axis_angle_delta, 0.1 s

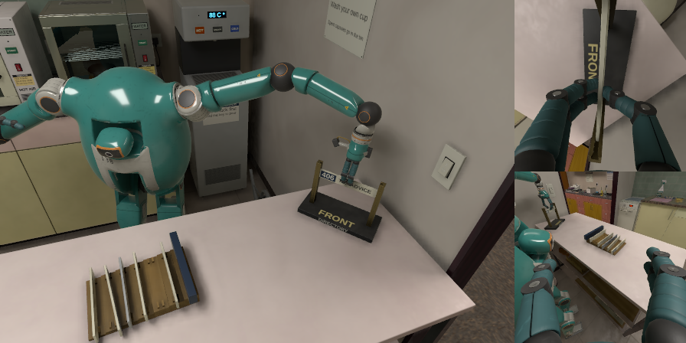R 276 -283 322, 41 86 -31, 91 -42 3, 126, tips 0 -75 146, 12 74 147, -12 74 147. L 202 777 170, 8 -6 -100, -87 49 -10, 0, tips 0 10 145, 12 -8 146, -12 -8 146. Base. Camera 1062 475 842, -80 0 -61, -3 100 4

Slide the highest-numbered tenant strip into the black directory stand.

right position: 0.0 0.0 0.0
left position: -0.1 0.0 -4.3; rotation: 0.99 -0.10 -0.05 0.1; gripper: 0.0; thumb: 0.0 -2.1 -1.1; index: 0.0 1.6 -0.8; middle: 0.0 1.6 -0.8
